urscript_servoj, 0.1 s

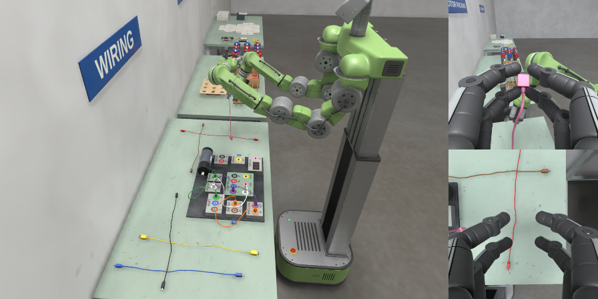R joints 20 -18 91 45 47 -117 111, 568 -339 1068, 41 0 -91, 0 -100 0, 30, tips 18 -23 147, 18 23 146, -18 23 147, -18 -23 147. L joints -11 28 63 30 122 -111 68, 556 -149 1365, -17 -98 -7, -98 17 1, 6, tips 18 12 144, 18 -10 146, -18 -10 147, -18 11 147. Torso joints 777. Base. Camera 473 1370 1925, 7 -80 -59, -100 -8 0
servoj([0.3513, -0.3080, 1.5839, 0.7824, 0.8228, -2.0343, 1.9432]) # right
rq_move(194) # right
set_thumb([0.018, -0.023, 0.147]) # right
set_index([0.018, 0.023, 0.146]) # right
set_middle([-0.018, 0.023, 0.147]) # right
set_ring([-0.018, -0.023, 0.147]) # right
servoj([-0.1894, 0.4919, 1.1065, 0.5242, 2.1376, -1.9442, 1.1865]) # left
rq_move(242) # left
set_thumb([0.018, 0.012, 0.144]) # left
set_index([0.018, -0.010, 0.146]) # left
set_middle([-0.018, -0.010, 0.147]) # left
set_ring([-0.018, 0.011, 0.147]) # left
set_torso([0.777])
set_base([0.000, 0.000, 0.0000])

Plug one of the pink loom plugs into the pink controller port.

servoj([0.3516, -0.3069, 1.5836, 0.7813, 0.8239, -2.0345, 1.9430]) # right
set_ring([-0.018, -0.023, 0.146]) # right
servoj([-0.2625, 0.5059, 1.0752, 0.5363, 1.9735, -1.8075, 1.1240]) # left
rq_move(255) # left
set_thumb([0.018, -0.019, 0.124]) # left
set_index([0.018, 0.031, 0.112]) # left
set_middle([-0.018, 0.036, 0.109]) # left
set_ring([-0.018, -0.035, 0.110]) # left
set_base([0.000, 0.000, 0.0001])
